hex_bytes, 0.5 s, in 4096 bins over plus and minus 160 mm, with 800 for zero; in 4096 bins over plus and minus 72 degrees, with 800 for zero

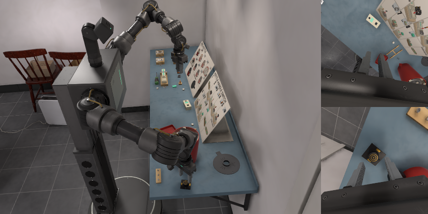R 43 1155 904, 0 100 0, -68 0 74, 50. L 57 877 1517, 0 100 0, 58 0 -81, 20. Base. Camera 1219, -5 61 79, 100 7 0

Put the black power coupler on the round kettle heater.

80D7E39A48008008008B1800800800800800800D1B800800800
